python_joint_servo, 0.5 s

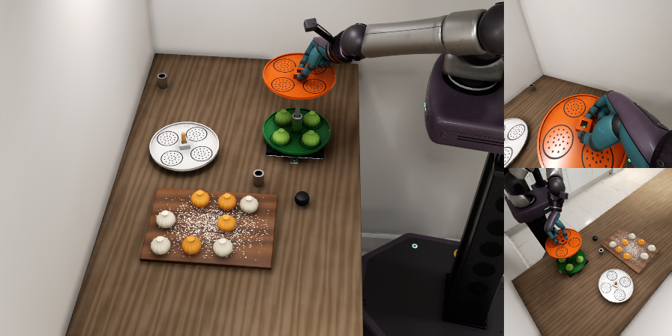R joints -91 53 -81 128 22 22 99, 465 49 226, 51 9 -86, 15 -99 -1, 13, tips 15 27 124, 15 64 125, 7 45 63, -10 43 56, -22 42 51. Torso joints 816. Base. Camera 235 1464 1309, 17 -69 -71, -97 -24 0
arm.servo_j([-1.591, 0.916, -1.406, 2.236, 0.381, 0.379, 1.722])
arm.gripper.move(0.013)
arm.move_thumb(0.015, 0.027, 0.124)
arm.move_index(0.015, 0.064, 0.125)
arm.move_middle(0.007, 0.045, 0.063)
arm.move_ring(-0.010, 0.043, 0.056)
arm.move_little(-0.022, 0.042, 0.051)
torso.move(0.816)
base.move(0.000, 0.000, 0.000)

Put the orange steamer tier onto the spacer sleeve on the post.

arm.servo_j([-1.568, 0.934, -1.361, 2.244, 0.403, 0.346, 1.733])
arm.gripper.move(0.000)
arm.move_thumb(0.017, 0.047, 0.118)
arm.move_index(0.018, 0.043, 0.118)
arm.move_ring(-0.011, 0.042, 0.056)
arm.move_little(-0.021, 0.041, 0.051)
